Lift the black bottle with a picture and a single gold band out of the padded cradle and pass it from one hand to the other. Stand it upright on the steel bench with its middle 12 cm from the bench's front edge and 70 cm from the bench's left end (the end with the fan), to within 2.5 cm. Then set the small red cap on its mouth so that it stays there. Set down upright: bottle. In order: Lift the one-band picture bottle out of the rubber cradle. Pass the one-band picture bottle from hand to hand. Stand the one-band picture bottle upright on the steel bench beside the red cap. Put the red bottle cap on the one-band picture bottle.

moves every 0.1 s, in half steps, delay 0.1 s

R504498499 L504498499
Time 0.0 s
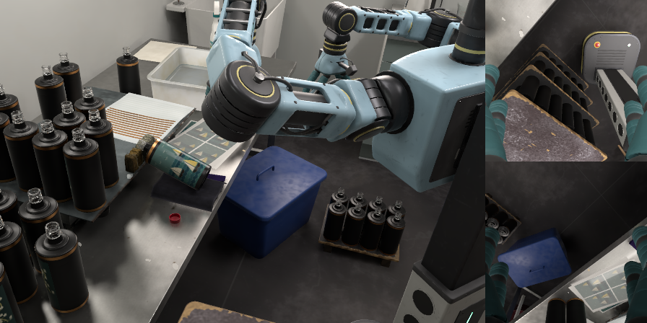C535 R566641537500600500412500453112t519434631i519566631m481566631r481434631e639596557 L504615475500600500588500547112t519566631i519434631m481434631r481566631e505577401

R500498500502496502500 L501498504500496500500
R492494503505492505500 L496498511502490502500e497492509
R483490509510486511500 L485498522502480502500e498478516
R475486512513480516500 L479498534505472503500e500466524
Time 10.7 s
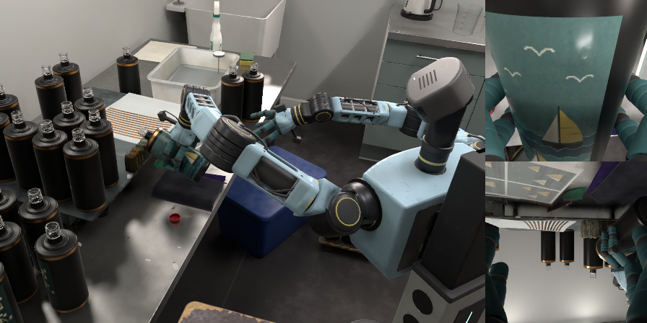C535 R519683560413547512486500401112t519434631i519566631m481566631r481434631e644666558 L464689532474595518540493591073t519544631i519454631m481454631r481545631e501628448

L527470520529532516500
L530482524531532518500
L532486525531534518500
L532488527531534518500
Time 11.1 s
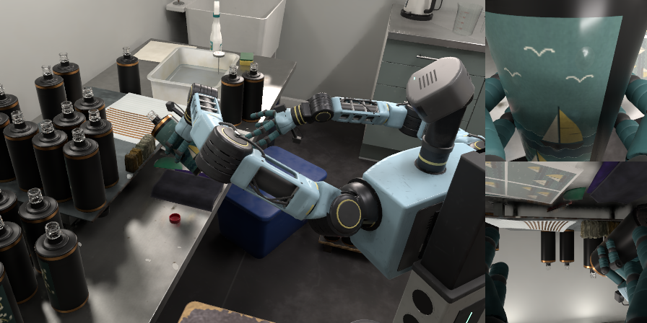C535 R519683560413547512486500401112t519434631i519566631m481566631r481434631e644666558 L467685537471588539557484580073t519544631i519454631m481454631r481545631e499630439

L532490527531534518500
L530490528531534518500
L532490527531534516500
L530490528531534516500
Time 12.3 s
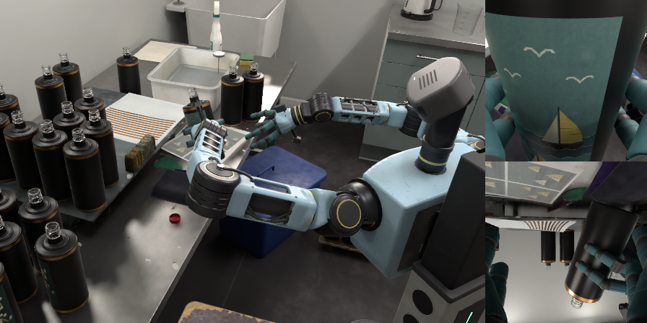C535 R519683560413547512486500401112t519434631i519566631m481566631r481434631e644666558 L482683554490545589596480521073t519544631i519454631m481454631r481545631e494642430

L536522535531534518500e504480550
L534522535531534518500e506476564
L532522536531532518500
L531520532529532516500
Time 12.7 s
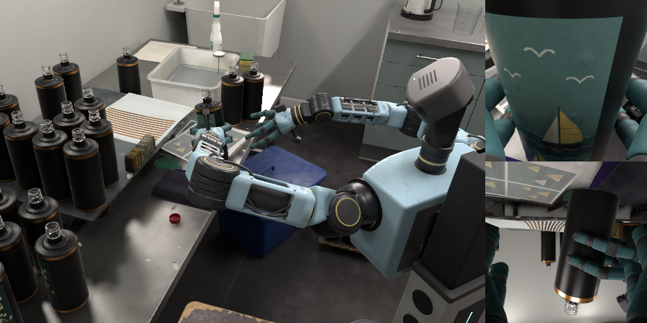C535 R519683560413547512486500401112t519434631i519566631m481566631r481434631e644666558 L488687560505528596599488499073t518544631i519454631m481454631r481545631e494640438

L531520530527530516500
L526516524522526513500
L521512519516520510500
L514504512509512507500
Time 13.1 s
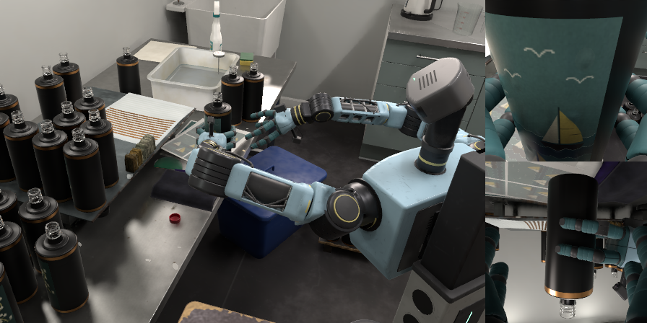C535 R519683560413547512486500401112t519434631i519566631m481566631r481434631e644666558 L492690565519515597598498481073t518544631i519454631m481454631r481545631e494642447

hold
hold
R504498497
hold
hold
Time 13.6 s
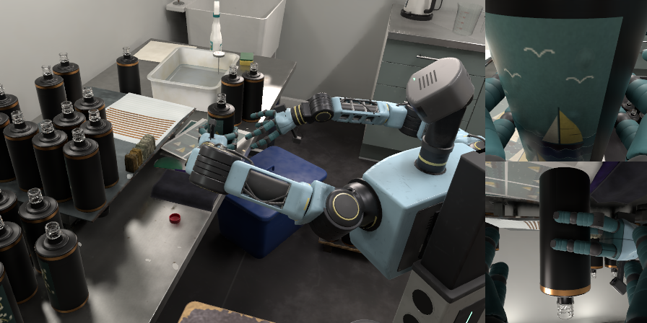C535 R519683560413547512486500401112t519434631i519566631m481566631r481434631e644666558 L493690566522512597597500477073t518544631i519454631m481454631r481545631e495643449

L504506497
L504516497e502502514
L504530497e504504526
L504536499
L504534499
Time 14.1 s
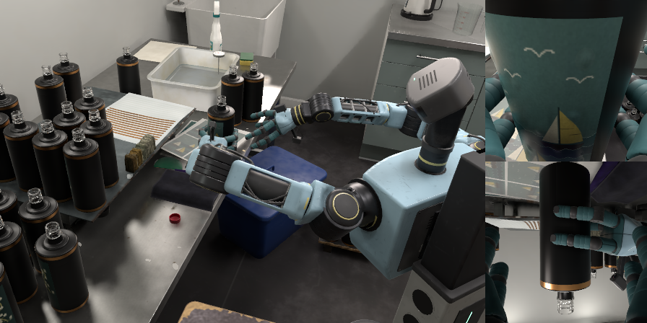C535 R519683560413547512486500401112t519434631i519566631m481566631r481434631e644666558 L493694566522512597597500477073t518544631i519454631m481454631r481545631e495644451

L504528499
L504520497
L504510497
L504504497
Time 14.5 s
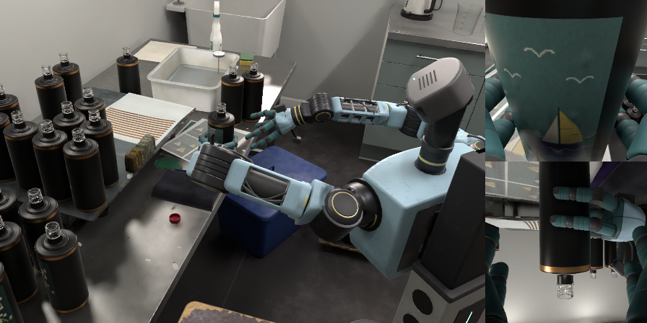C535 R519683560413547512486500401112t519434631i519566631m481566631r481434631e644666558 L493699566522512597597500477073t518544631i519454631m481454631r481545631e495646453

L504502497498500498500
hold
hold
hold
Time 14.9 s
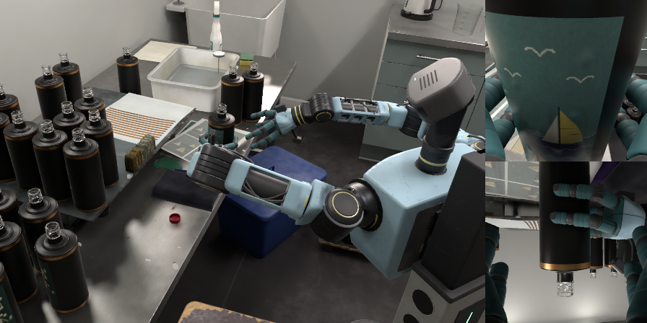C535 R519683560413547512486500401112t519434631i519566631m481566631r481434631e644666558 L494699566522512597597501477074t518544631i519454631m481453631r481545631e495646453

L502502500t500473496i500543491m500543491r500458491
Lt500491500i500515500m500515500r500485500
L504502499500500498500t500501500i500499500m500499500r500501500
Lt500503500i500497500m500497500r500503500
Lt500504500i500496500m500496500r500504500
Lt500511500i500491500m500490500r500510500
Lt500509500i500490500m500490500
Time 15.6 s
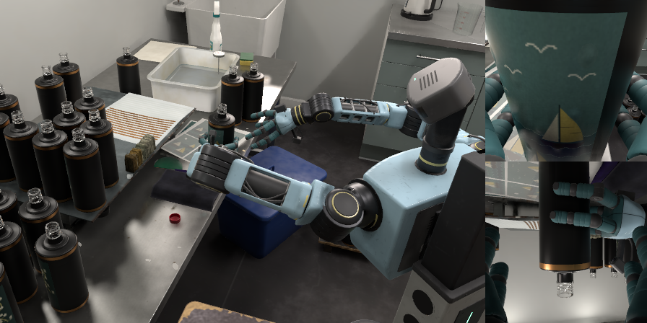C535 R519683560413547512486500401112t519434631i519566631m481566631r481434631e643666558 L494700566523512597597500477083t518549631i519450631m481449631r481549631e495646454

L502498498t500505501i500495500m500496500r500505500
L501498496t500505501i500495500m500496500r500505500
L497498482t500510500i500491500m500492500r500510500
L495496464
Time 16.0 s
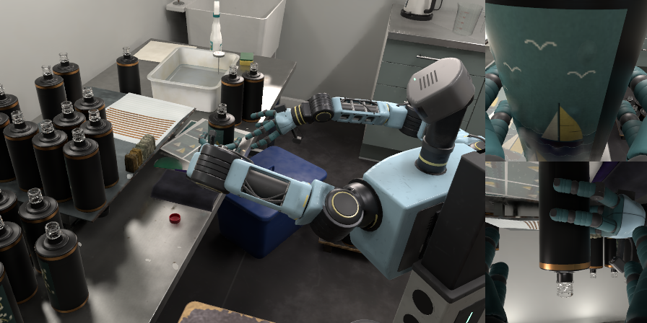C535 R519683560413547512486500401112t519434631i519566631m481566631r481434631e644666558 L494700566523512597597500477101t518559632i519441631m481441631r481558632e495646453

L487492439
L482488420500502500500t500501500
L480482408500506500500
L481476404500512500500
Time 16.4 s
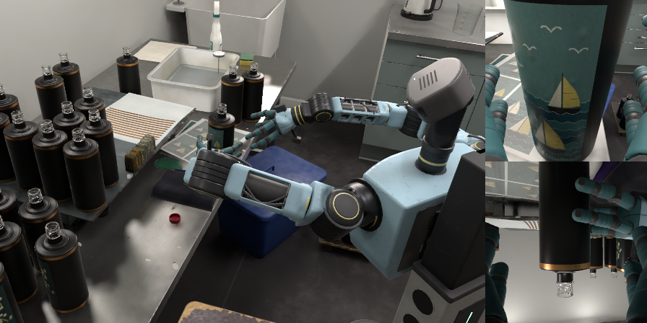C535 R519683560413547512486500401112t519434631i519566631m481566631r481434631e644666558 L491699556523512597597500477112t518566631i519434631m481434631r481566631e493644442

L488464407500522500500
L493452412500532500500
L498444417500538500500
L501442423500542500500
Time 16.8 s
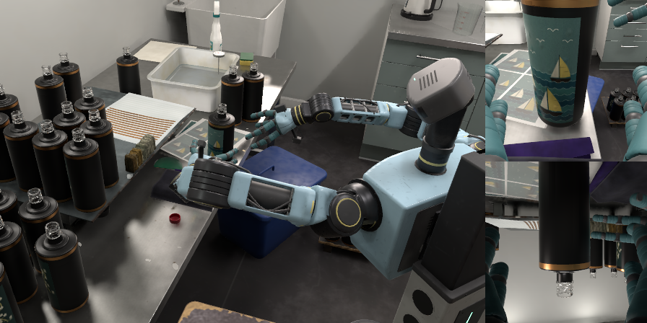C535 R519683560413547512486500401112t519434631i519566631m481566631r481434631e644666558 L489693541534512593594500466112t518566631i519434631m481434631r481566631e495639433

L500450435500538500500
L502460449498530500500
L503474469498520500500
hold
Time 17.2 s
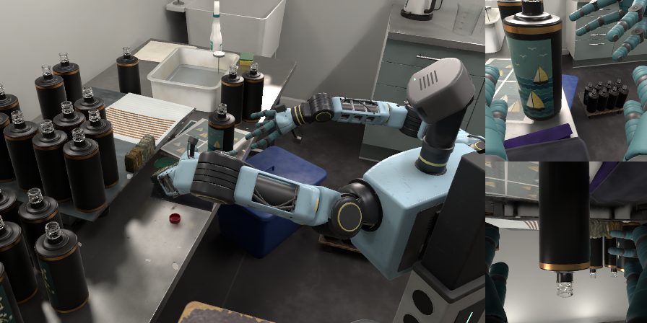C535 R519683560413547512486500401112t519434631i519566631m481566631r481434631e644666558 L489685530552512585585499448112t518566631i519434631m481434631r481566631e497634431

L503494495500504500500
hold
hold
hold
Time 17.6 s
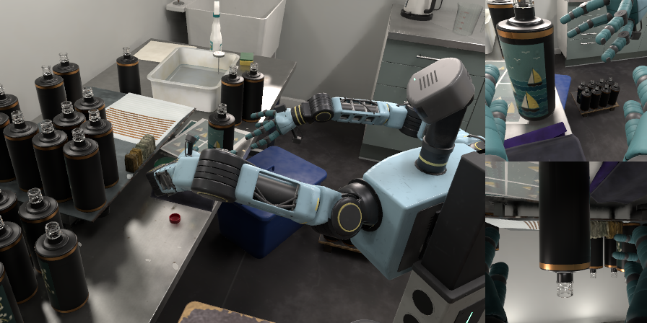C535 R519683560413547512486500401112t519434631i519566631m481566631r481434631e644666558 L489684529554512583584499446112t518566631i519434631m481434631r481566631e497634432

hold
L502500500
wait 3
R484504502t500505500i500495500m500495500r500505500
R461508508
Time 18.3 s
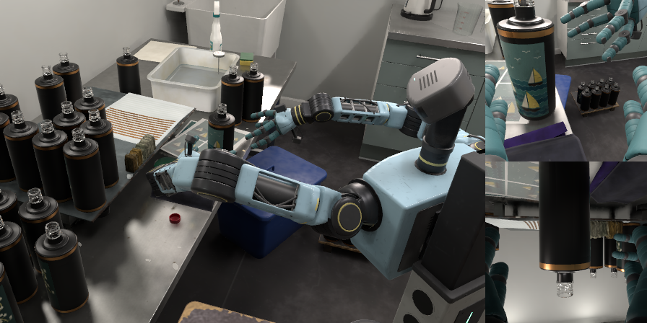C535 R519683560413547512486500401112t519435631i519565631m481565631r481435631e643666558 L489684529554512583584499446112t518566631i519434631m481434631r481566631e497635432

R427516513498500500500t500505500
R405518516t500501500i500499500m500499500r500501500
R395518516t500509502i500486503m500486503r500514503
R399516513t500504500i500496500m500496500r500504500
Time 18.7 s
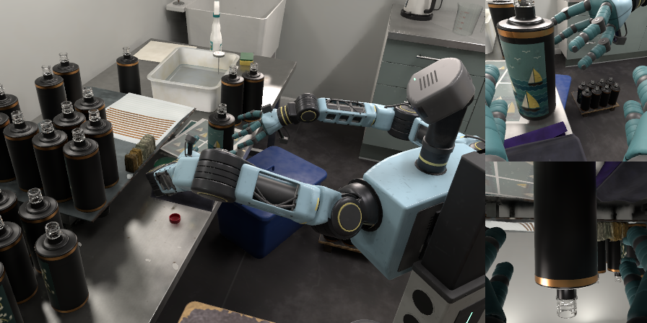C535 R504687563413548511487499401102t519441632i519559632m481559632r481441632e629667551 L489685529554512583584499446112t518566631i519434631m481434631r481566631e497635432

R419512510t500503499
R442508507t500501499i500501498m500501498r500499498
R470504504t500503500i500498499m500498499r500502499
R488500502t500505500
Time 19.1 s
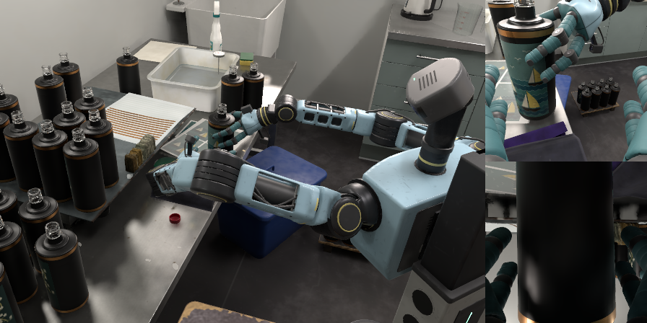C535 R493689565413548511487499401093t519446631i519555631m481555631r481445631e616667541 L489684529554512583584499446112t518566631i519434631m481434631r481566631e497634432

Ri500496500m500496500r500504500
R502498500t500504500i500496500m500496500r500504500
Rt500504500i500496500m500496500r500504500
Rt500504500i500496500m500496500r500504500
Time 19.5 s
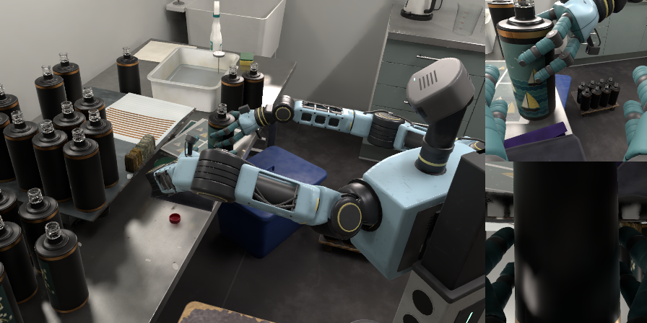C535 R492689565413547512486499401083t519451631i519550631m481550631r481450631e615666540 L489684529554512583584499446112t518566631i519434631m481434631r481566631e497634432

Rt500501500i500496500m500496500r500504500
Rt500499500i500501500m500495500r500504500
Ri500501500m500501500r500505500
Rr500505500
Rt500508500i500487500m500487500r500512500
Rt500523499i500465497m500464496r500533496
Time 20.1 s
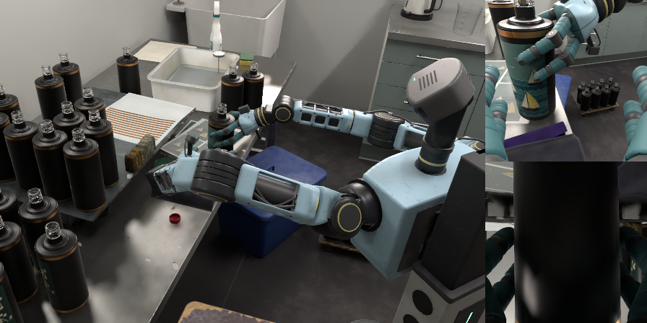C535 R492689565413547512486500401084t519451631i519551631m481550631r481455631e615666540 L489684529554512583584499446112t518566631i519434631m481434631r481566631e497634432

Rt500535494i500446487m500446485r500550485
Rt500537493i500444484m500446483r500553482
Rt500537493m500448484
hold
R506498497
hold
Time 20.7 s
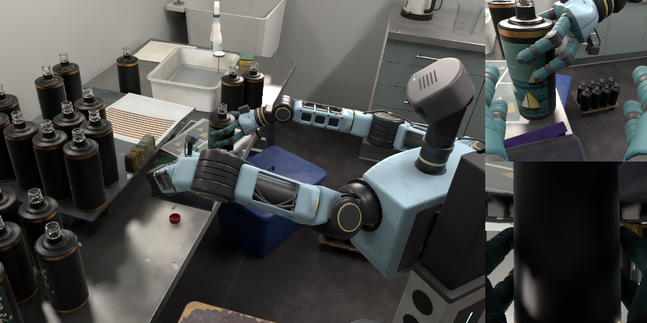C535 R492689565413547512486500401077t519454631i519547631m481544631r481457631e615666540 L489684529554512583584499446112t518566631i519434631m481434631r481566631e497634432

hold
R506496499
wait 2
R506482497
R506466497500496502500
R509444491500492502500
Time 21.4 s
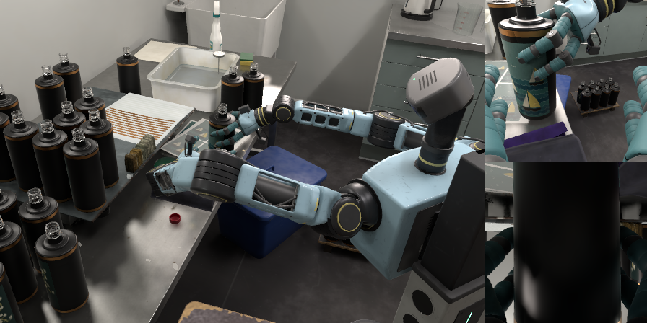C535 R492688565413547512486499401078t519454631i519547631m481544631r481457631e615666541 L489685529554512583584499446112t518566631i519434631m481434631r481566631e497634432

R515430481502488500500
R527418468502484500500
R538416454502480500500
R544422445500478500500e535476531
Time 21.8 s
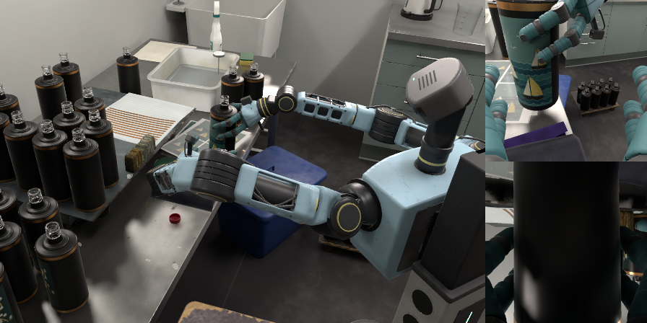C535 R494677562412547506493500400078t519454631i519547631m481544631r481457631e618662544 L489684529554512583584499446112t518566631i519434631m481434631r481566631e497634432

R545432439500476500500e539480529
R542446443498480500500e530482524
R534458454500484500500
R522474472500490500500
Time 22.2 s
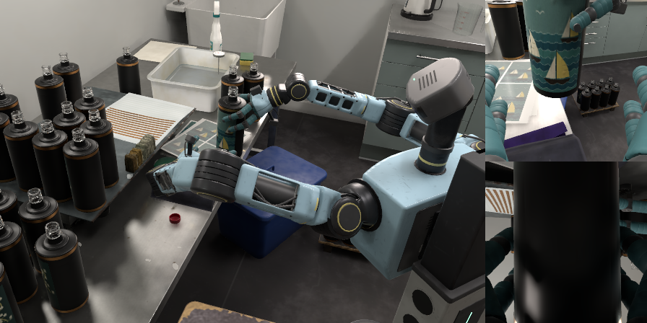C535 R501667552412547496505500400078t519454631i519547631m481544631r481458631e624659549 L489684529554512583584499446112t518566631i519434631m481434631r481566631e497634432

R512486486
hold
hold
hold
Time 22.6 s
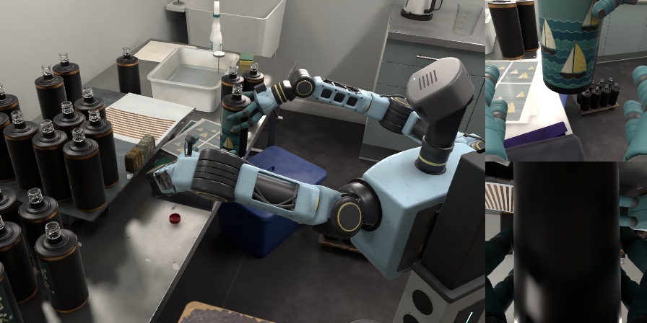C535 R502665550412547493508500400078t519454631i519547631m481544631r481457631e625658549 L489685529554512583584499446112t518566631i519434631m481434631r481566631e497634432

L516494514t500495500i500505500m500505500r500495500
L531494532503500504500
L549492557t500495500
L560492574503500504500t500497500i500504500m500504500r500497500
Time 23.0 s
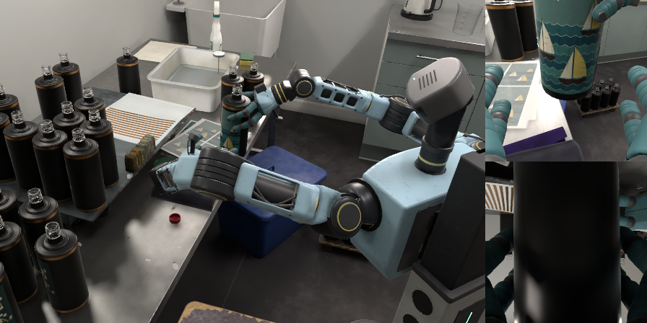C535 R502665550412547493508500400078t519454631i519547631m481544631r481457631e625658549 L492684534554512583584501445106t518561631i519439631m481438632r481561632e497634434

L563492583t500495501i500507502m500506502r500494502
L561494582t500486502i500522503m500521503r500479503
L549496567500498502500t500496499i500503499m500503499r500498499
L537498547t500499499i500499498r500502498
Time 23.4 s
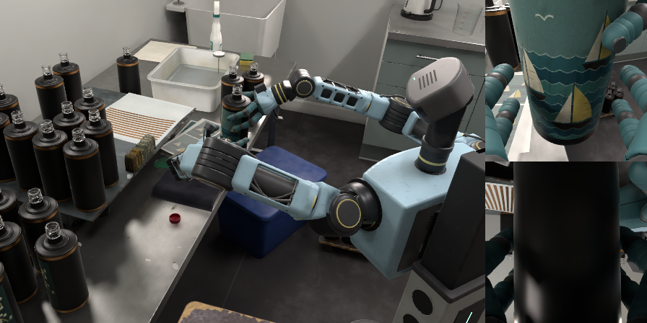C535 R502665550412547493508500400077t519454631i519547631m481544631r481457631e625658549 L502683547554512583584502445083t518551632i519451633m481451634r481549634e497634443

L522498525t500499498i500492497m500496497r500509497
L512498510t500496500i500495499m500501499
Lt500495500m500504500
Lt500495500m500505500
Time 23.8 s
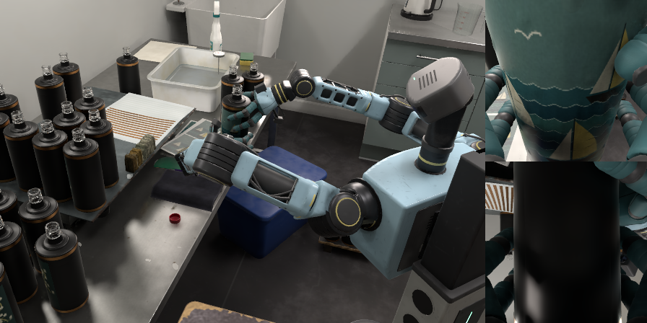C535 R502665550412547493508500400078t519454631i519547631m481544631r481457631e625658549 L504683551554513583584502446089t518549631i519443631m481448631r481558631e497634445

Lt500495500m500505500
Lt500501500m500504500
R506496497 Lt500494501i500509502m500508501r500490502
Lt500479499i500532501m500530498r500467501
Lt500464494i500552493m500549489r500447494
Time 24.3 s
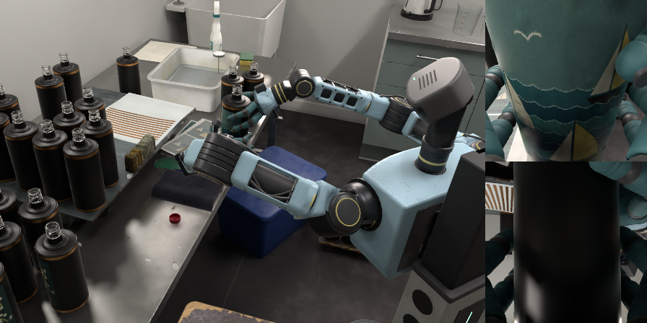C535 R502665550412547493508500400078t519454631i519547631m481544631r481457631e625658549 L504683551554512584584502446084t518547631i519447632m481452631r481553632e497634445

Lt500461491i500552488m500554484r500449488
Li500549488
Lt500463492m500554484r500452489
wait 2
R506490499 L504492497
R506478499e498484498 L504480497e501484506
R506460499e498466498 L504460497e501466506
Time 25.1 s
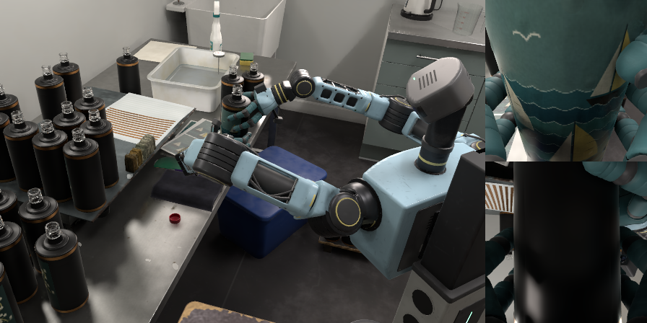C535 R502665550412547493509500400077t519454631i519547631m481544631r481457631e625658549 L504683551553513584584502446074t518545631i519454633m481454632r481546633e497633445

R506442499e498450498 L502444498e501450506
R506434499e495442497 L504434497e501444504
R506434499e495442497 L502436498e501446504
R506444499e498448498 L502446498e499452504
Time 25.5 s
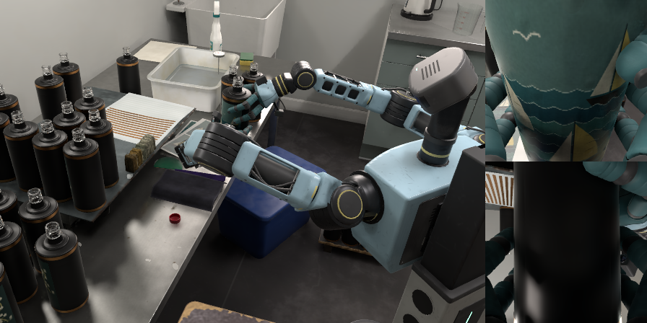C535 R502656550412547493509500400078t519454631i519547631m481544631r481458631e625649549 L504674551553513584584502446074t518545631i519454633m481454632r481546633e498624445

R504462499e500460500 L502464498e497464509
hold
hold
R506496499
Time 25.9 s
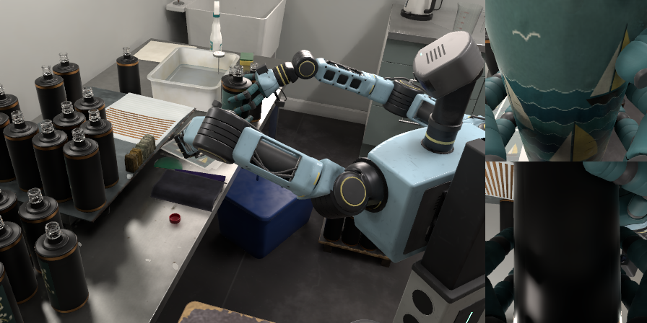C535 R502650550412547493509500400078t519454631i519547631m481544631r481458631e625644549 L504669551554513584584502446074t518545631i519454633m481454632r481546633e497619445

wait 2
R506496497t500526497i500460493m500461493r500538492
Rt500508500i500488500m500488500r500512500
Rt500499500i500501500m500501500r500499500
Rt500497500i500503500m500503500r500497500
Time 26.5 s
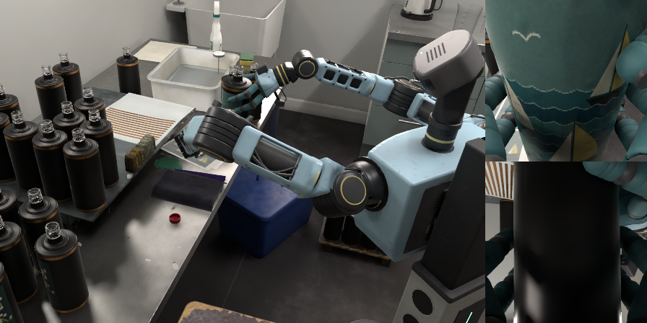C535 R502650550412547493508500400079t519453631i519548631m481546631r481456631e625644549 L504669551554513584584502446074t518545631i519454633m481454632r481546633e497619445

Rt500495500i500505500m500505500r500494500
Rt500491500i500510500m500510500r500488500
Rt500493500m500510500r500489500
Rt500497500i500502500m500505500r500494500
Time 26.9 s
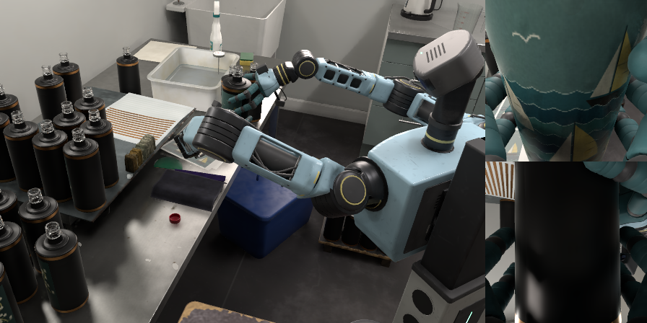C535 R502650550412547493508500400094t519445631i519556631m481554631r481448631e625644549 L504669551553513584584502446074t518545631i519454633m481454632r481546633e497619445

R508498499t500494500i500504500m500506500r500493500
R520496501t500490500i500508500m500509500r500490500
R539494502
R563490505500498500500
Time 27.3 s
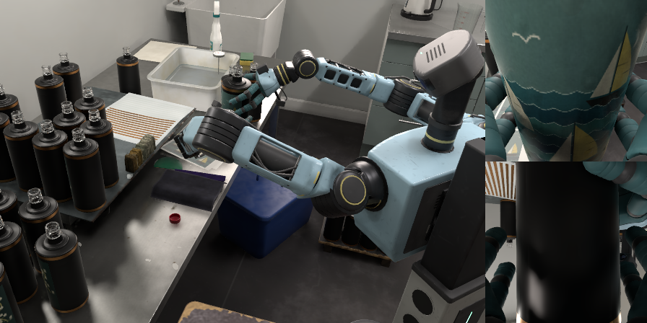C535 R504650550412547493508500400111t519436631i519563631m481563631r481437631e627644551 L504669551553512584584502446074t518545631i519454633m481454632r481546633e497619445

R584486506 L504496497
R598480507500494498500 L496498488500494500500
R604474508501492496500 L489500479500484500500
R606466508500486490500e573490527 L480504465500474500500e496502470
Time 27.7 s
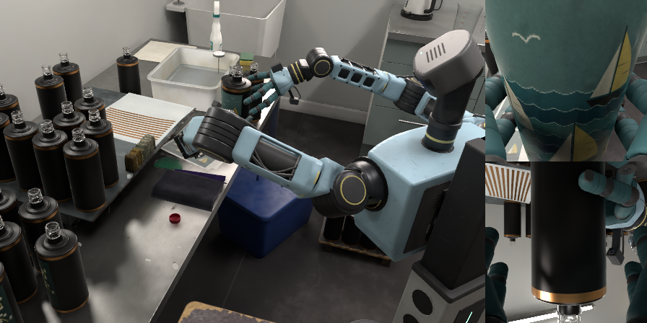C535 R517648551412548492509500400112t519434631i519566631m481566631r481434631e640645557 L504669550552512584585502447074t518545631i519454633m481454632r481546633e497619443

R600460507502482486500e562482519 L473510454500466500500e492518418
R586460507502480486500 L467512442500460500500e492532396
R567468504502482488500 L462514437500454500500
R540480500501488492500 L460514433500452500500
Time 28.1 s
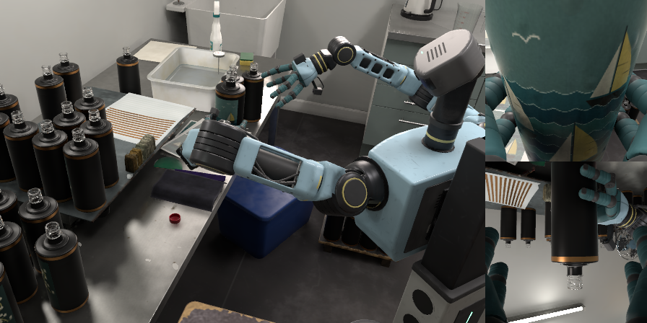C535 R533642553417553485518501402112t519434631i519566631m481566631r481434631e650643560 L498671543534512593594502466074t518545631i519454633m481454632r481546633e496624427

L462516435500452500500
L466516438500454500500e519546410
L471518440500454498500e521512440
L471518440500454498500e521482464
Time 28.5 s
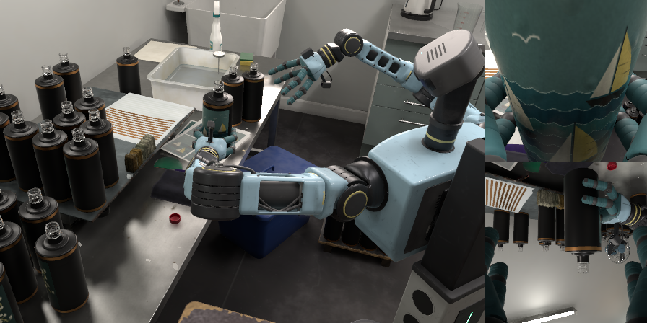C535 R536641553419556482522500402112t519434631i519566631m481566631r481434631e650642560 L490674532507512599600502493074t518545631i519454633m481454632r481546633e498632410

L464518437500450498500
R504498499 L458518436500450500500
L454518436500448500500
L454518436498448502500
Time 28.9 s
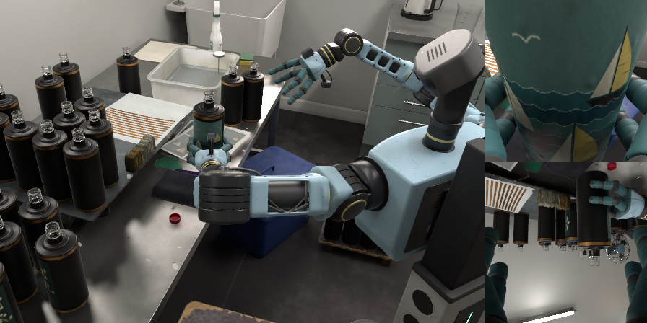C535 R536641553419556482522500402112t519434631i519566631m481566631r481434631e650642560 L484678523480511597598500520074t518545631i519454633m481454632r481546633e501626407

L456516436498448502500
L456518434498448502500
L456516434498448500500
L454516436500448500500
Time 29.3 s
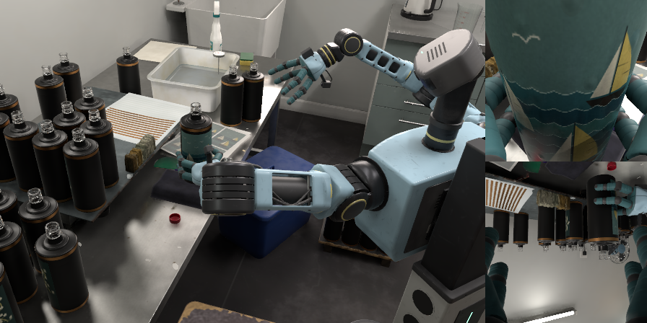C535 R536641553419556482522500402112t519434631i519566631m481566631r481434631e650642560 L475682512453512588588500547074t518544631i519454633m481454632r481545633e502623408

L454516436500448500500
L456518438500448502500
L456520436498448502500
L456522436498448502500
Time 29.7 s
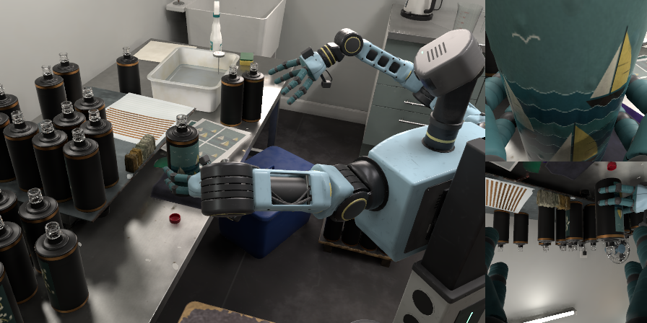C535 R536641553419556482522500402112t519434631i519566631m481566631r481434631e650642560 L467685502430512571571499570074t518544631i519454633m481454632r481545633e501626408

L456524436498448502500
L456526438500448502500
L456526438500448502500
L454528438500448502500
